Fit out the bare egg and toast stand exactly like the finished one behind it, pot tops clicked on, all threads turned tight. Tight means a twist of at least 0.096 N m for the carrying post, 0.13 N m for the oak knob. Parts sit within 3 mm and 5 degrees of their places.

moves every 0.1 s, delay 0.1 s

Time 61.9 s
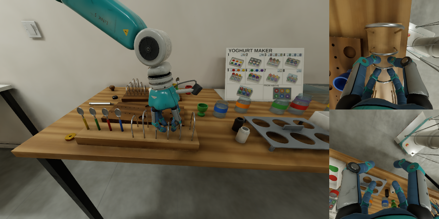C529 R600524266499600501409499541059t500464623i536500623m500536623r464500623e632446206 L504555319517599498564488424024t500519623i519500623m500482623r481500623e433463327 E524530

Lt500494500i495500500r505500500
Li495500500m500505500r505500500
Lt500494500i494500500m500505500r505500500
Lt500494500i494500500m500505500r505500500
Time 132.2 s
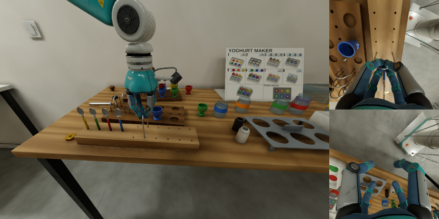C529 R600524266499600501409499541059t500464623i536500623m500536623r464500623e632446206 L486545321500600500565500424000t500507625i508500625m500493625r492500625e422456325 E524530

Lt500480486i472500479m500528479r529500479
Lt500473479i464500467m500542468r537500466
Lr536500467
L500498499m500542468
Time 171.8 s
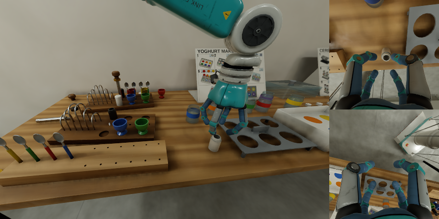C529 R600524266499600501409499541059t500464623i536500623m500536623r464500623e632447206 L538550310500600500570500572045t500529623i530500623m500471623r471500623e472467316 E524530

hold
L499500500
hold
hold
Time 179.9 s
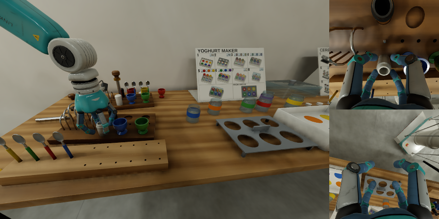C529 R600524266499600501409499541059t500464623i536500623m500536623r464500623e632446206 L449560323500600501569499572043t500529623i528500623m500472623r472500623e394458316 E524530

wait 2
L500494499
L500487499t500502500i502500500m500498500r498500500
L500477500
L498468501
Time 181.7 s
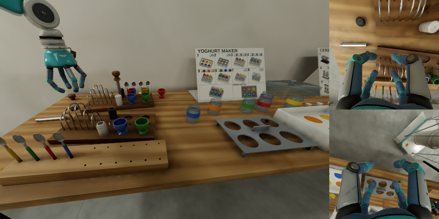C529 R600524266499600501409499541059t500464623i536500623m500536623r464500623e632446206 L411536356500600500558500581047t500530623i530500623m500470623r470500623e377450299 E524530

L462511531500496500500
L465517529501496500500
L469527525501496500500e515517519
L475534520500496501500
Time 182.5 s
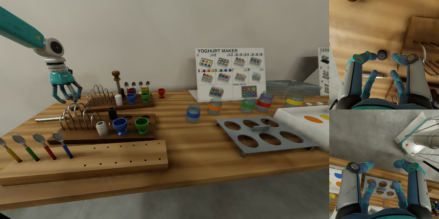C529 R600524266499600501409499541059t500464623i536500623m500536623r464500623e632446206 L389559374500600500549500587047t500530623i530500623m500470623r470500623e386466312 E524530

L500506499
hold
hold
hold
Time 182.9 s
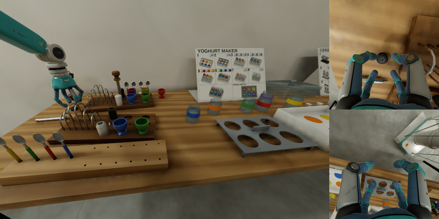C529 R600524266499600501409499541059t500464623i536500623m500536623r464500623e632446206 L389562374500600500549500587047t500530623i530500623m500470623r470500623e387469313 E524530

hold
L498502499
L497506499
L497511499
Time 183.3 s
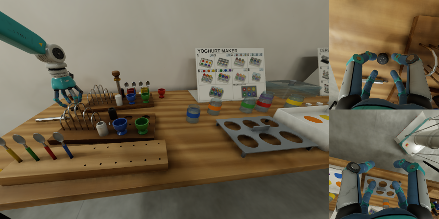C529 R600524266499600501409499541059t500464623i536500623m500536623r464500623e632446206 L388563374500600500549500587047t500530623i530500623m500470623r470500623e387469313 E524530

L498513499t500496500i496500500m500504500r503500500
L499512499t500496499i495500499m500505499r505500499
L500509499t500488496i483500494m500517494r516500495
Lt500499500i498500500m500502500r502500500
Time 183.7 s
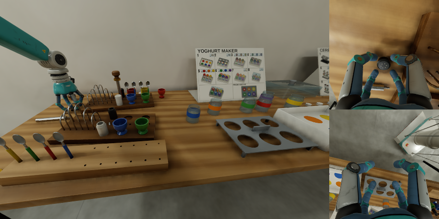C529 R600524266499600501409499541059t500464623i536500623m500536623r464500623e632446206 L388568374500600500549500587040t500527623i527500623m500473623r473500622e388473313 E524530

Lt500492497i488500496m500512496r511500496
Lt500487494i481500491m500518491r519500491
Lt500478489i471500482m500529482r529500483
Li474500484m500525484
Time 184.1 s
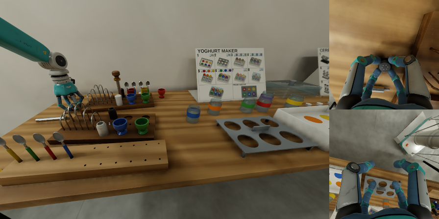C529 R600524266499600501409499541059t500464623i536500623m500536623r464500623e632446206 L388569374500600500549500587026t500521621i518500620m500482620r480500620e389474314 E524530

Lm500524486
Li476500485
hold
hold
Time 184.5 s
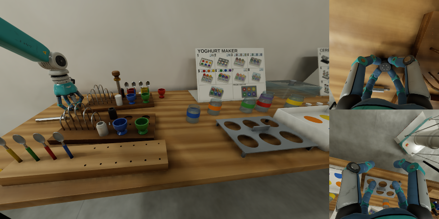C529 R600524266499600501409499541059t500464623i536500623m500536623r464500623e632446206 L388569374500600500549500587024t500521621i518500620m500483620r480500620e389474314 E524530

L499493499
L500485499
L501471499500498500500
L504460498500497500500
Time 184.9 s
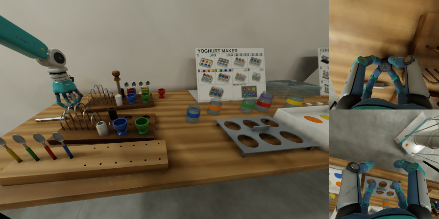C529 R600524266499600501409499541059t500464623i536500623m500536623r464500623e632446206 L388565373500600500549500587024t500521621i518500620m500483620r480500620e388472313 E524530

L510453495500496500500
L518451491500495500500
L527455487500495500500
L535463484499496500500
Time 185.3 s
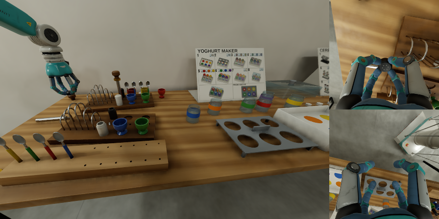C529 R600524266499600501409499541059t500464623i536500623m500536623r464500623e632446206 L394545371500600501543499590024t500521621i518500620m500483620r480500620e383459308 E524530

L542473482499496500500e500481494
L546482480500495500500
L549490479500495500500
L549496479500496500500
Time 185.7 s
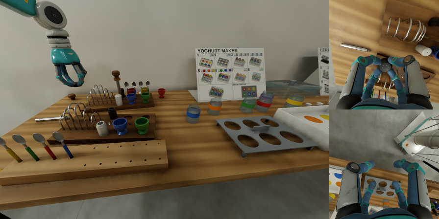C529 R600524266499600501409499541059t500464623i536500623m500536623r464500623e632446206 L412535363500600500537500593024t500521621i518500620m500483620r480500620e381450304 E524530

L550500479500496500500i476501485m499523486r527501484
L550504479500495500500
L548511479500495500500t500480489i476501486m499523486r527501484e523498517
L545518481500496500500i476501486m499523486r527501484
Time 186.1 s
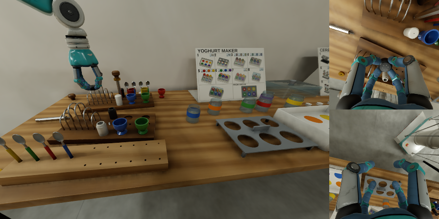C529 R600524266499600501409499541059t500464623i536500623m500536623r464500623e632446206 L437537353500600500530500595024t500521621i518500620m500483620r480500620e389448310 E524530

L535525485500496500500i476501486m498523486r527501484
L523530489500496500500i476501485m498523486r527501484
L511526494i476501485m498523486r527501484
L504517498500499499500i476501485m498523486r527501483
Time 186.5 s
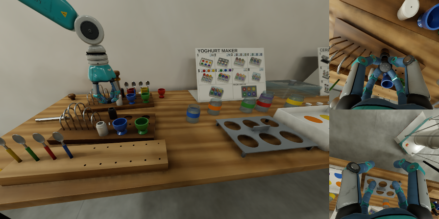C529 R600524266499600501409499541059t500464623i536500623m500536623r464500623e632446206 L448548348499600500525500597024t500521621i518500620m500483620r480500620e397451316 E524530

L501507499i476501485m498523486r527501483
Li476502485m498523486r527501483
Li476502485m498523486r527502483
Li476502485m498523486r527502483
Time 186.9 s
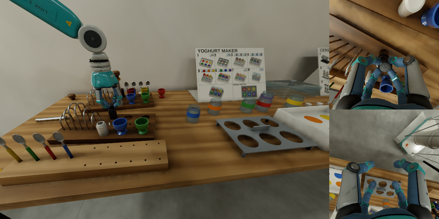C529 R600524266499600501409499541059t500464623i536500623m500536623r464500623e632446206 L448551348500600500525500597024t500521621i518500620m500483620r480500620e399454317 E524530

Li476502485m498523486r527502483
Li476502486m498523487r527502484
Li476502486m498523487r527502484
Li476502485m498523486r527502483
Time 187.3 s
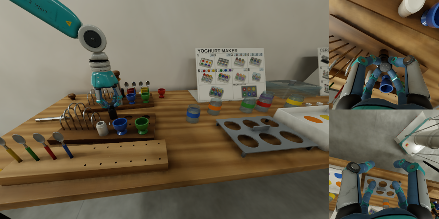C529 R600524266499600501409499541059t500464623i536500623m500536623r464500623e632446206 L448551348500600500525500597024t500521621i518500620m500483620r480500620e399454317 E524530

L499499500i476502485m498523486r527502483
L497500499502500499500i476502485m498523486r527502484
L496500498504500497500i476502485m497523486r527502484
L497501498i476502485m497523486r527502483
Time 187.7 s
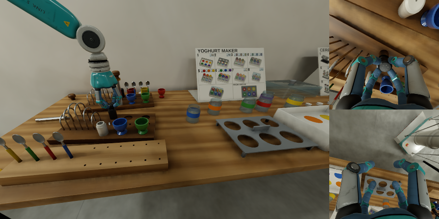C529 R600524266499600501409499541059t500464623i536500623m500536623r464500623e632446206 L448552348501600502525498597024t500521621i518500620m500483620r480500620e398454317 E524530

L499501499i476502485m497523486r527502483
L500502500i476502485m497523486r527502483
L500502500i476502485m497523486r527502483
L499502499i476502485m497523486r527502483
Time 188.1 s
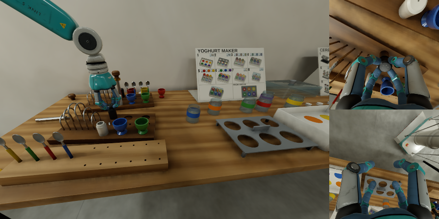C529 R600524266499600501409499541059t500464623i536500623m500536623r464500623e632446206 L447553348503600503525496597024t500521621i518500620m500483620r480500620e396454316 E524530

L500502499i476502485m497523486r527502483
L500503499i476502485m497523486r527502483
L500503500i476502485m497523486r527502483
L500503500i476502485m497523486r527502483
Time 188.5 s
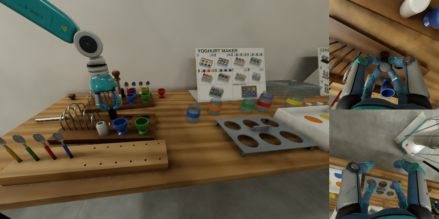C529 R600524266499600501409499541059t500464623i536500623m500536623r464500623e632446206 L447554347503600503525496597024t500521621i518500620m500483620r480500620e397455317 E524530

L500503499i476502485m497523486r527502483
L500504499i476502485m497523486r527502483
L500506499i476502485m497523486r527502483
L499508499t500480488i477502486m497522487r527502483
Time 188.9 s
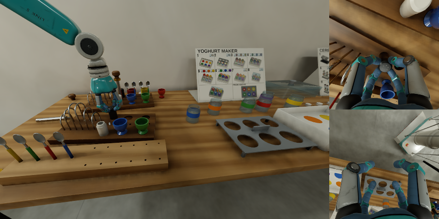C529 R600524266499600501409499541059t500464623i536500623m500536623r464500623e632446206 L448555348503600504525496597024t500521621i517500620m500483620r480500620e397456317 E524530

L499509499i477502486m497522487r527502483
L499509499i477502486m497522487r527502483
Lt500481490i475500484m500524485r526500485
L499506499
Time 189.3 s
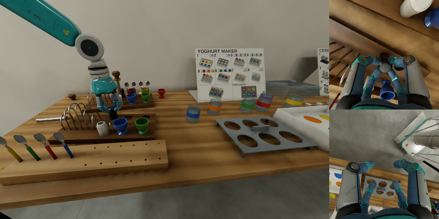C529 R600524266499600501409499541059t500464623i536500623m500536623r464500623e632446206 L447556348503600504525495597024t500520621i517500620m500483619r480500620e398456318 E524530

L499503499
L499501499e503498501
L500499499
L500499499
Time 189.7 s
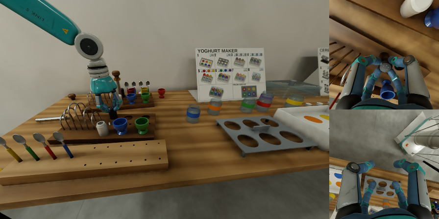C529 R600524266499600501409499541059t500464623i536500623m500536623r464500623e632446206 L447555348503600504525496597024t500521621i517500620m500483619r480500620e398455317 E524530

hold
hold
Lt500487494i483500492m500516492r519500491
Lt500497499i496500499m500504499r505500499
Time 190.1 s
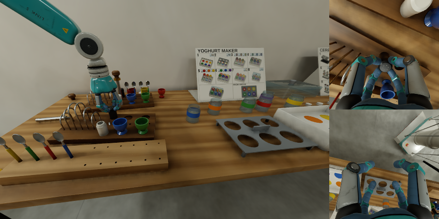C529 R600524266499600501409499541059t500464623i536500623m500536623r464500623e632446206 L447555348503600504525496597024t500521621i517500620m500483619r480500620e398455317 E524530

Lt500501500i501500500m500499500r499500500
Lt500502500i502500500m500498500r498500500
Lt500503500i502500500m500497500r497500500
Lt500505500i506500500m500494500r495500500
Lt500507501i510500501m500490502r493500501
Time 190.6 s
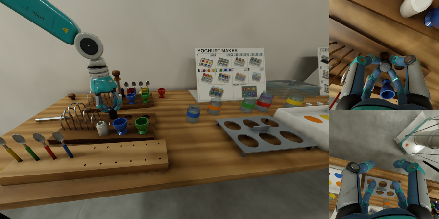C529 R600524266499600501409499541059t500464623i536500623m500536623r464500623e632446206 L447555347503600503525496597030t500524621i520500621m500481620r477500621e398455317 E524530

Li509500502m500491502r493500502
Li507500502m500493502
Lt500502501m500496501r497500501
Li502500501m500497501
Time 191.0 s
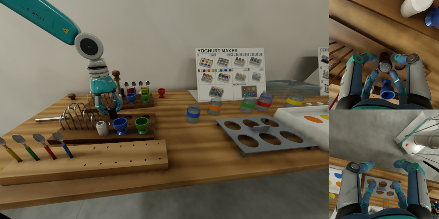C529 R600524266499600501409499541059t500464623i536500623m500536623r464500623e632446206 L447556347503600503525496597045t500530622i529500622m500471622r470500623e398455317 E524530

hold
Li501500500r499500500
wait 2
L499493499
L499487499
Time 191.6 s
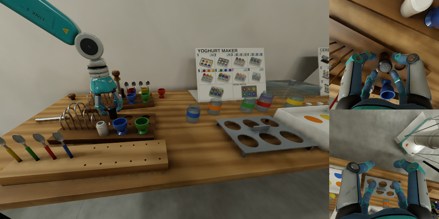C529 R600524266499600501409499541059t500464623i536500623m500536623r464500623e632446206 L447555347503600503525496597049t500532623i531500623m500469623r469500623e398455317 E524530

L500481498500501500500
L502476494500503500500
L507471486500507500500
L511468476499511500500
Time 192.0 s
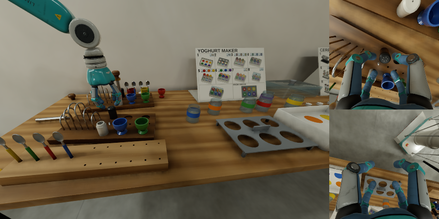C529 R600524266499600501409499541059t500464623i536500623m500536623r464500623e632446206 L448547346503600503528496596049t500532623i531500623m500469623r468500623e395451315 E524530

L514467469499513501500
L515468467499514501500
L515471469499513501500
L513475472498511500500e502487496
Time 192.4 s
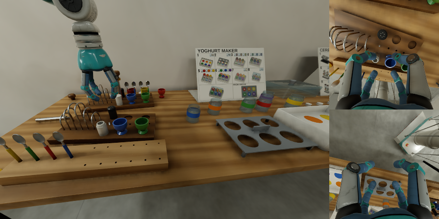C529 R600524266499600501409499541059t500464623i536500623m500536623r464500623e632446206 L454533333503600502546497589049t500532623i531500623m500469623r468500623e392445311 E524530

L509482480499507500500
L506489487499504500500
L503495493499502500500
hold
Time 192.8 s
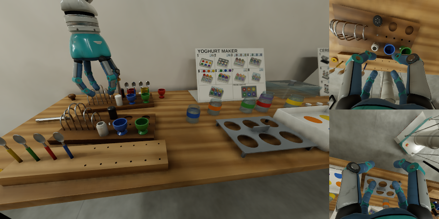C529 R600524266499600501409499541059t500464623i536500623m500536623r464500623e632446206 L458527325502600500555498584049t500532623i531500623m500469623r468500623e393441310 E524530

hold
hold
L499499500 B501500505
B503500515
B504500527
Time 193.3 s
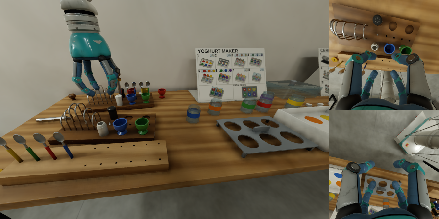C529 R600524266499600501409499541059t500464623i536500623m500536623r464500623e632446205 L458527325503600500555499584049t500532623i531500623m500469623r468500623e393441310 E524530

R499499500 B506501538
L499499499 B508502546
B510504553
R500499501 L499499500 B511505560
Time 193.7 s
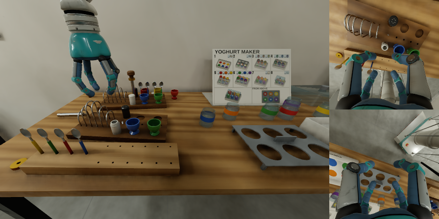C529 R600524267499600501409499541059t500464623i536500623m500536623r464500623e631447203 L458527325503600500555499584049t500532623i531500623m500469623r468500623e395441312 E524530

R499498500 B512507563
B513509562
B514512562
B514514561
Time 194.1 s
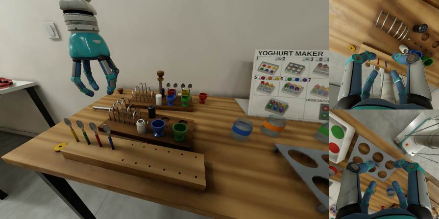C529 R600524267499600501409499541059t500464623i536500623m500536623r464500623e631447202 L457527325503600500555498584049t500532623i531500623m500469623r468500623e395441312 E524530

B513516561
B512518558
B511521553
L500499500 B511523549
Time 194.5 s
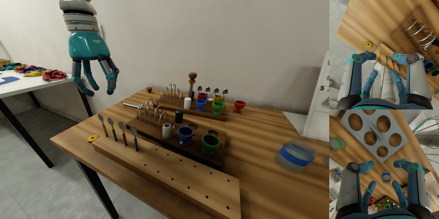C529 R600524267499600501409499541059t500464623i536500623m500536623r464500623e631446202 L457527325503600500555499584049t500532623i531500623m500469623r468500623e395441312 E524530

B510526544
B509528538
B509530530
B508531521
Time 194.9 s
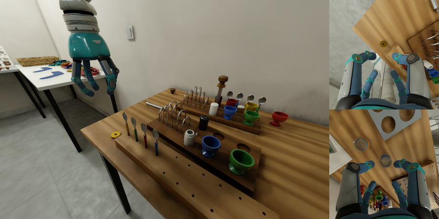C529 R600524267499600501409499541059t500464623i536500623m500536623r464500623e631446203 L457527325503600500555499584049t500532623i531500623m500469623r468500623e394441311 E524530

L500499500 B508533511
R500499498 B507533512
B506534502
R500499499 L500499500 B505535499
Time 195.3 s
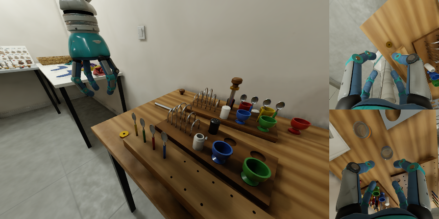C529 R599524267499600501409499541059t500464623i536500623m500536623r464500623e632446206 L457527325503600500555499584049t500531623i531500623m500469623r468500623e393441309 E524530

B504535506
B503535518
B502535534
B501535548
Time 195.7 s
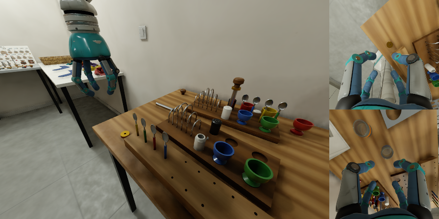C529 R600524267499600501409499541059t500464623i536500623m500536623r464500623e632446205 L458527325502600500555499584049t500531623i531500623m500469623r468500623e394441311 E524530

R499498500 B500536557
R499499501 L499499500 B500537565
B500538572
R499499501 B500540574
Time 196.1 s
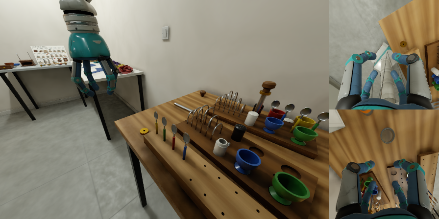C529 R599524267499600501409499541059t500464623i536500623m500536623r464500623e632447207 L457527325503600500555499584049t500531623i531500623m500469623r468500623e392441309 E524530

B499542576
B499544576
B498546578
B499548579
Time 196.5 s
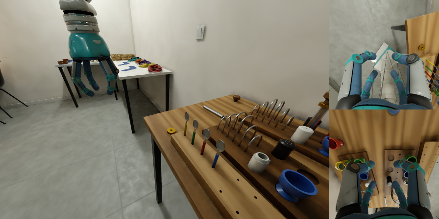C529 R599524267499600501409499541059t500464623i536500623m500536623r464500623e631447202 L457527325502600500555499584049t500531623i531500623m500469623r468500623e396441313 E524530

L499499500 B499551571
B499553564
B499556553
B498558552
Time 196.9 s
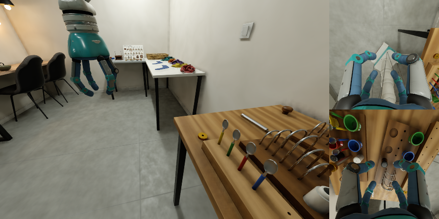C529 R599524267499600501409499541059t500464623i536500623m500536623r464500623e631447204 L457527325503600500555499584049t500531623i531500623m500469623r468500623e394441311 E524530

B498560547
L500499501 B497562543
B498564534
B498565526
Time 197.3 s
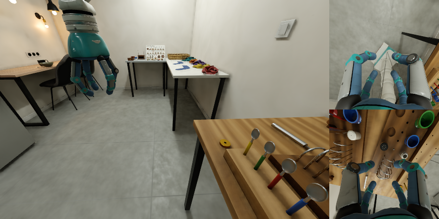C529 R599524267499600500409499541059t500464623i536500623m500536623r464500623e632447205 L457527325503600500555498584049t500531623i531500623m500469623r468500623e393441310 E524530

B498567514
R500499499 L501499500 B498568497
hold
hold
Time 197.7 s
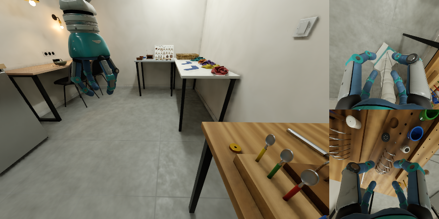C529 R599524267499600501409499541059t500464623i536500623m500536623r464500623e632446207 L457527325503600500555499584049t500531623i531500623m500469623r468500623e392441309 E524530

R499498499
L500499499
hold
hold
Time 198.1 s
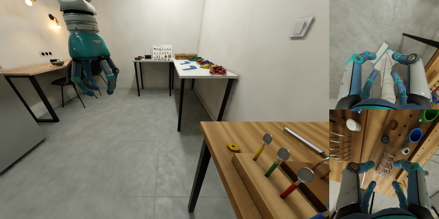C529 R599524267499600501409499541059t500464623i536500623m500536623r464500623e632446206 L457527325503600500555499584049t500531623i531500623m500469623r468500623e392441309 E524530

hold
hold
hold
B500500500
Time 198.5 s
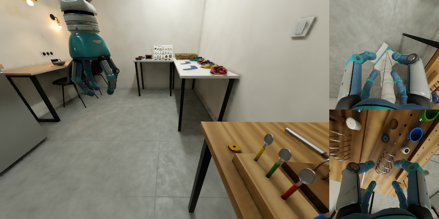C529 R599524267499600501409499541059t500464623i536500623m500536623r464500623e632446206 L457527325502600500555499584049t500531623i531500623m500469623r468500623e393441309 E524530

E491500
E469500
R500500504 L499500501 E437500
E403500
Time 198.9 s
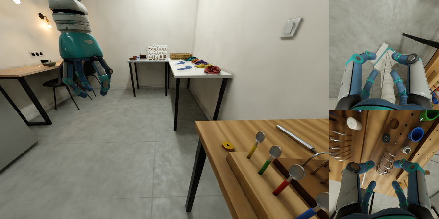C529 R596524274499600500406499534059t500464623i536500623m500536623r464500623e633446215 L451527322502600500549499587049t500531623i531500623m500469623r468500623e387441301 E520530

E377500
R501499499 L501499500 E362500
R501500500 L501500503 E361500
E373500
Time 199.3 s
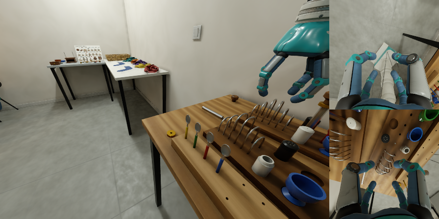C529 R560524316499600500401499483059t500464623i536500623m500536623r464500623e621446284 L410527286502600501499499600049t500531623i531500623m500469623r468500623e365441236 E490530

R501498498 L501498498 E397500
E431500
hold
hold
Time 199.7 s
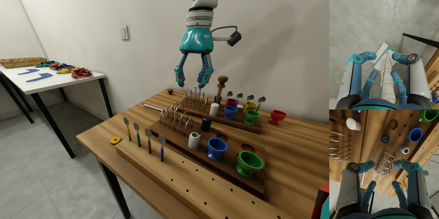C529 R518524333499600500417499444059t500464623i536500623m500536623r464500623e587447329 L394527244501600502458499591049t500531623i531500623m500469623r468500623e373441180 E466530

hold
hold
hold
hold
